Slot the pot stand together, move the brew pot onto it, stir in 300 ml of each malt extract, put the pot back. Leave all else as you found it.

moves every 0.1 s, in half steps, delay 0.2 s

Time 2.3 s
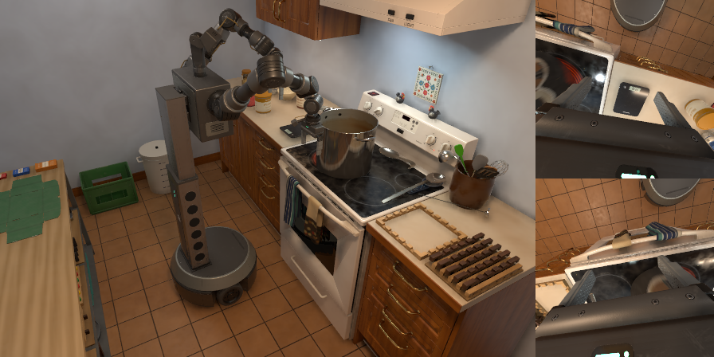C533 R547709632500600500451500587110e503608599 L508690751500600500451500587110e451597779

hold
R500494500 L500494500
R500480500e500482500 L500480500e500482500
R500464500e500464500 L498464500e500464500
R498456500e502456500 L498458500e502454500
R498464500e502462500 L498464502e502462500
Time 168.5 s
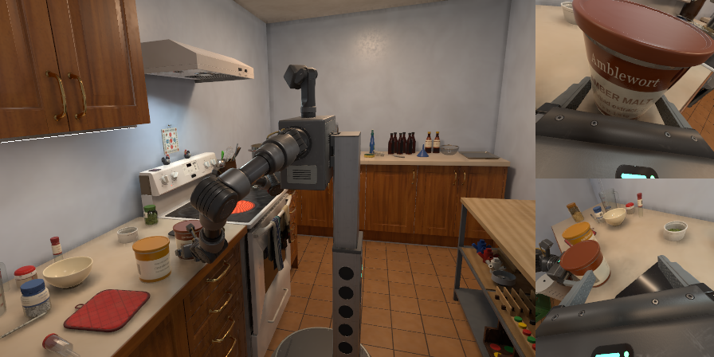C513 R421607595428537441437500578110e508610681 L420640547458538583589501545110e463562456

L530450447504498495500
L528454451507498490487
L522468463514498482500
L516482478521496474485
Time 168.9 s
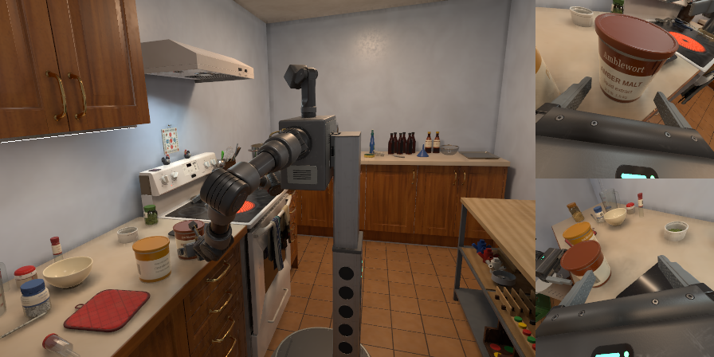C513 R421607594428537441437500578110e508610681 L426632536458538583589498546103e472555448

L510494493528494467500
R499502498 L507498500533494458479
R504508492 L507496502540492450500
R511516482 L507492502542488443473
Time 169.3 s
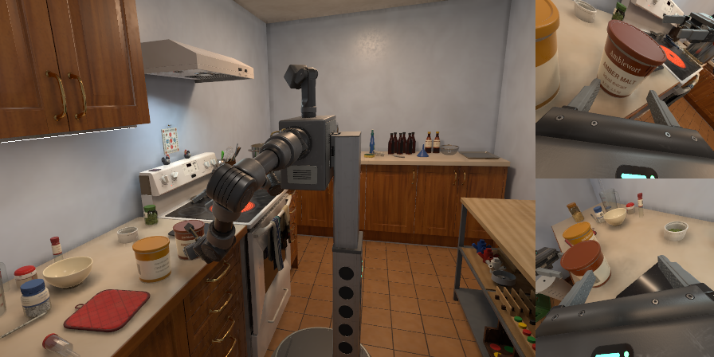C513 R421607594428537441437500578110e508610681 L429629532463532587584473546075e477552445

R521528464499498498500 L506486501544486439500
R529540448499496498500 L505480496546486438485
R537554432499496498500 L502472496546484438500
R541566419499496498500 L499468496544482439500e500510503
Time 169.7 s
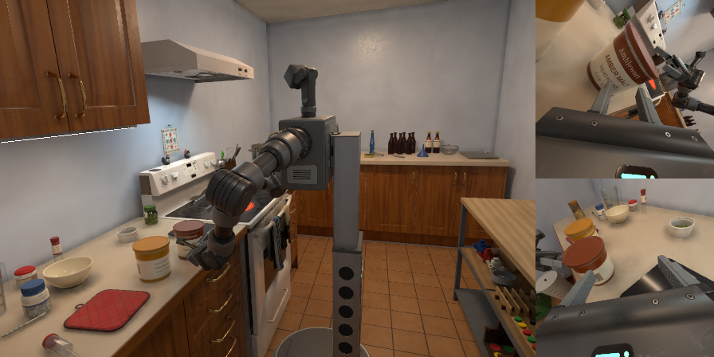C513 R423611589429538441436501577110e509612678 L430627532466520592560430537034e475555446

R543570410500496500500 L498466494542484446500
R535568411501498502500e537534427 L497468492538486454500
R512556423e520520430 L498472491531488462500
R489540438501500502500e498504441 L497476492524490469500
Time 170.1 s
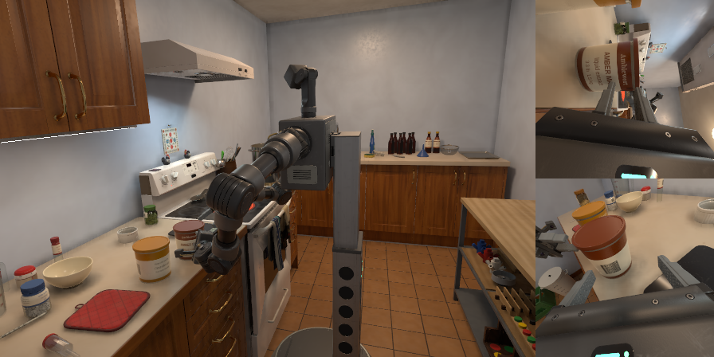C513 R431624572431538438434501575110e516619667 L430620531461507592522404517033e476557447

R476524458 L498484494518492477500
R478516474 L499490498512494486500
R487506490
L501496502502500499500
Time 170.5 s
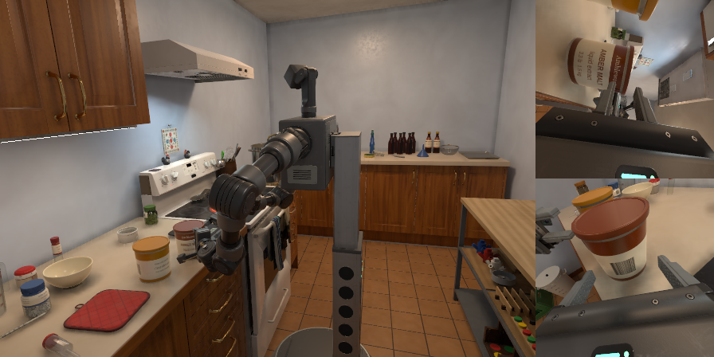C513 R429632561431538439434500575110e517621655 L429616529456501590501400502033e477558446

R500498500
hold
hold
hold
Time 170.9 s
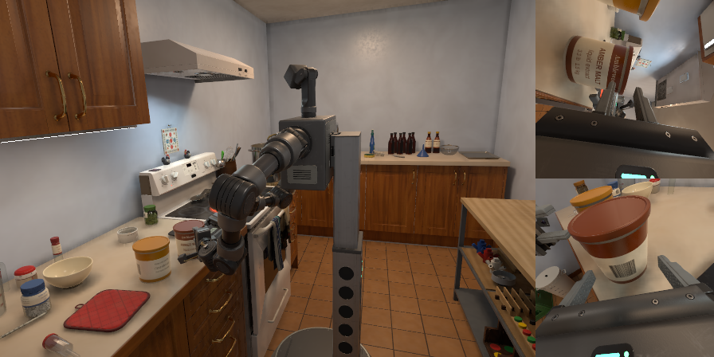C513 R428633560431538439434500575110e515620653 L430616529455500589500400500033e477558446

hold
L500502503
hold
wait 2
R494502489500500503500e486492498
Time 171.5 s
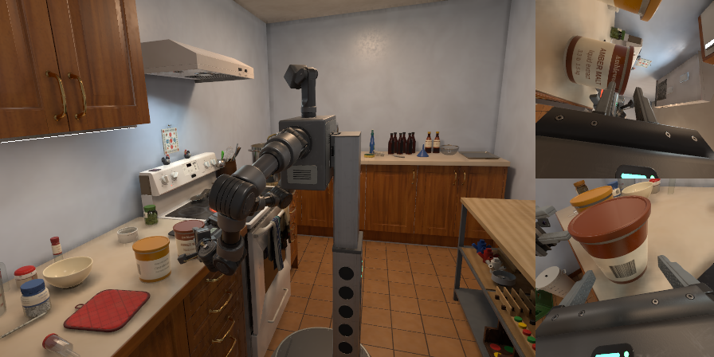C513 R428633560431538439434500575110e515620653 L429616530455500590500400500033e477558446

R488506477e472484493
R477512470e467480480
R472516469e466478475 L499500498
R474518472e466478478
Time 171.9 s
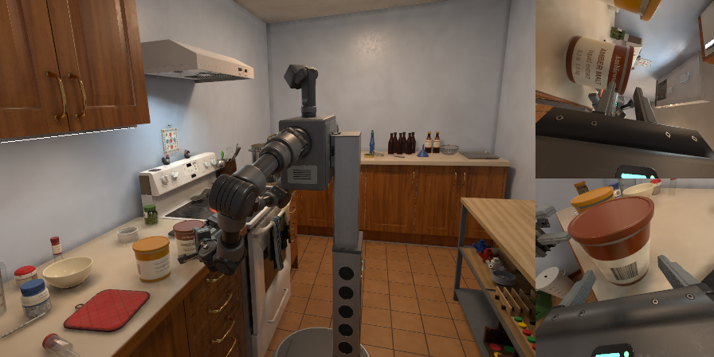C513 R427633558430537439434500575110e513619653 L429616530455501589500400500033e477558446

R479516478
R484516485
R485516486
R484522485
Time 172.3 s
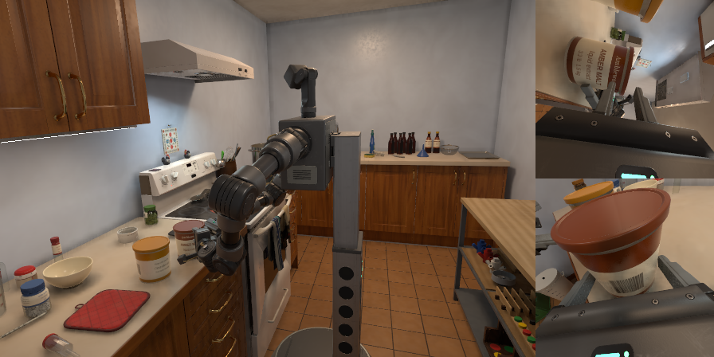C513 R421637552430537439434500575110e506614648 L429616529455501589500400500033e477558446

R482524483
R486522488
R491518492503500498490
R496508498503498498460
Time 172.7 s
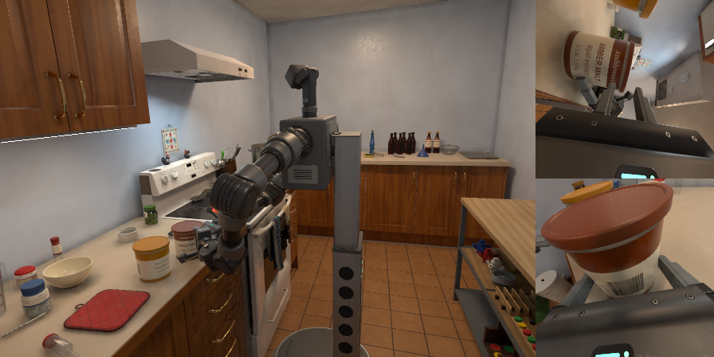C513 R419638550430535438434500575110e505613644 L430616530455501590500400501033e477558446

R499506498502498499490
R500504500502500499490
R500504500502500499490
R500504500502500499490
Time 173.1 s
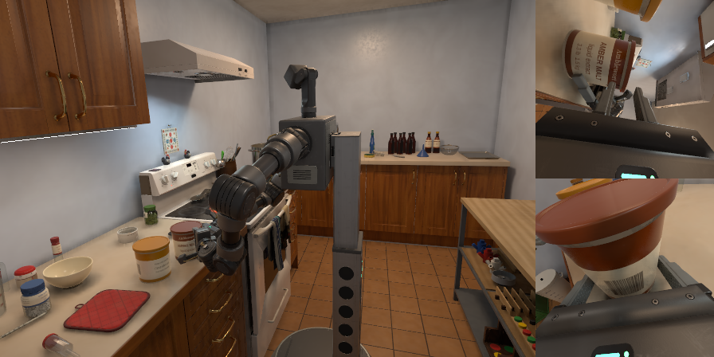C513 R418640549430536438434499575107e504613643 L429616530455501589500400500033e477558446

hold
hold
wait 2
L488498501
L477498502
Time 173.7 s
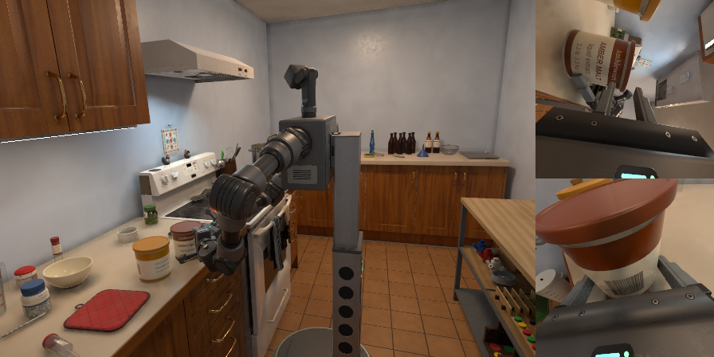C513 R418640549430536438434499575107e504613643 L429616530455501589500400500033e477558446

L472498513
L475500524
L480500530502500499500
L485500526
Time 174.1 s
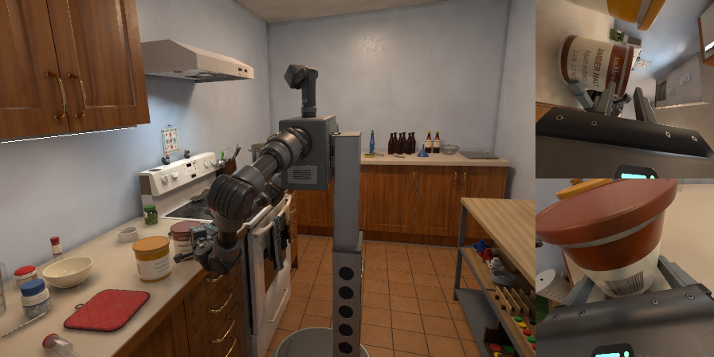C513 R418640549430536438434499575107e504613643 L425616531455500590500400500033e476558447

L492500516
hold
hold
hold
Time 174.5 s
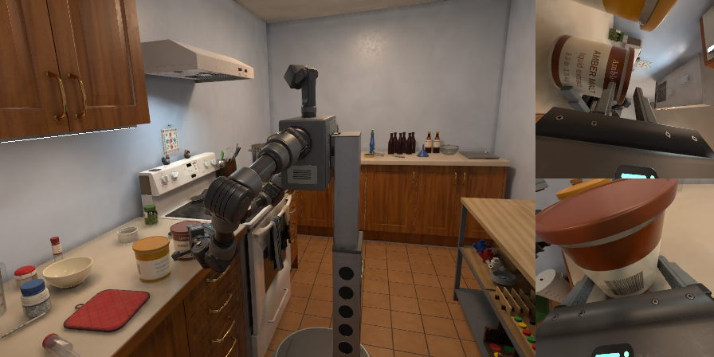C513 R418640549430536438434499575107e504613643 L423616535455500590499400500033e473560449

L500500503500500500467
hold
hold
hold
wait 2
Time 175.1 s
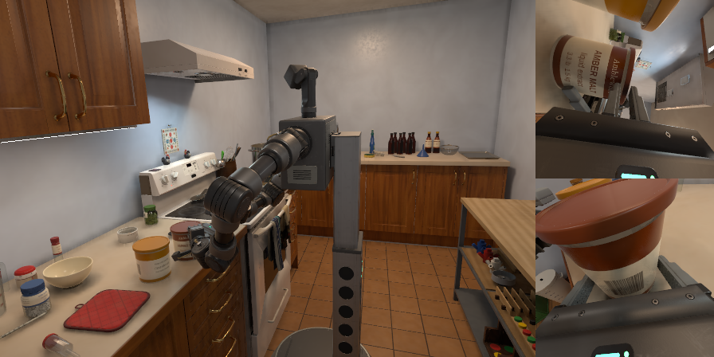C513 R418640549430536439434499575107e504613643 L423616535455500589499400500010e473560449

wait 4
R500506500 L497496502
R500510500 L497488502
L498480504
R500512500 L500472503
L500476503
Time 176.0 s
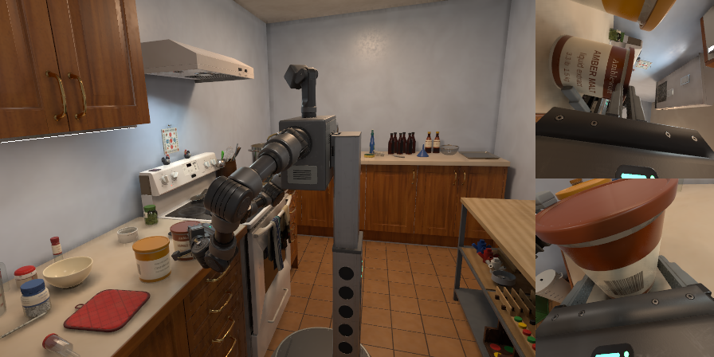C513 R418640549430536438434500575107e505613643 L423615536455501590499400501008e474560449

L497478502
L496480501
L498482497
L500486497
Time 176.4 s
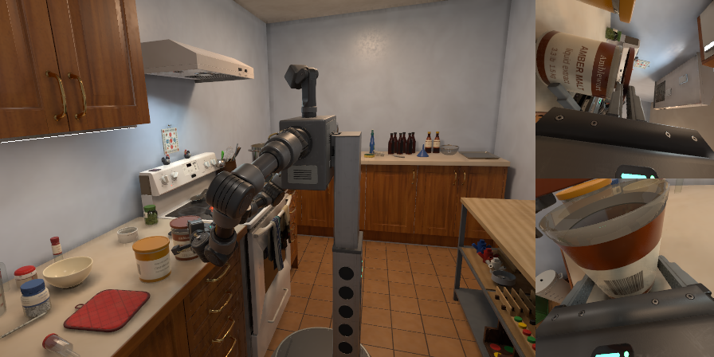C513 R417640549430535438434499575107e505613643 L423610536455500589500400500008e475557447

L499492498
hold
hold
hold
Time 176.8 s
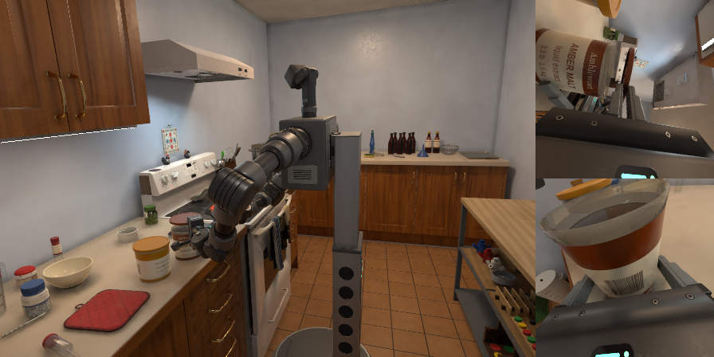C513 R417640549430535438434499575107e504613643 L423607536455500590500400500008e476554446

hold
hold
hold
L496502498
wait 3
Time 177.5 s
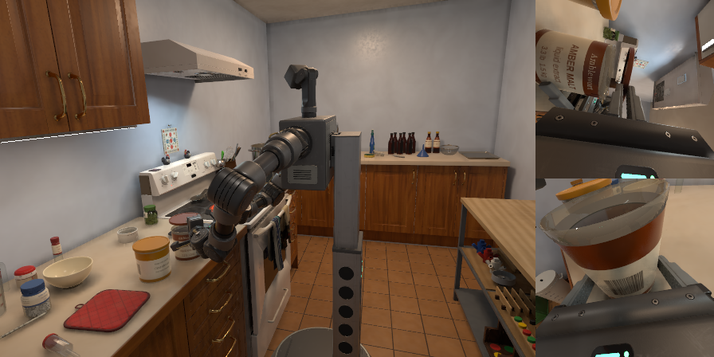C513 R417640549430535438434499575107e505613643 L423607536455500589500400500008e476554446

L505500486
L513500470
L526500448
R502508499 L535498431
R502500499 L544498412
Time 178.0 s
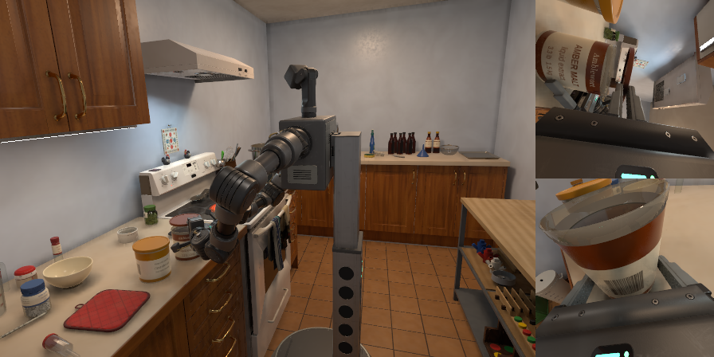C513 R417640549430535438434499575107e505613643 L424607532455500589499400500008e478553445

R500484500 L547496402
R500460503 L547496407
R497432512 L544496419
R492414539495498506500 L535496444501500502500
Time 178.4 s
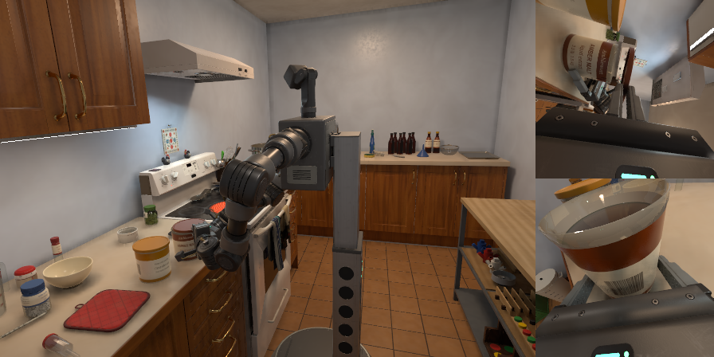C513 R418640549431538439434499575107e504613644 L433607513455500589499400500008e485547440

R488412574493496508500 L525496464
R479418608495500506500e493492590 L514496485
R474424622495504504500
R470434630495510504500
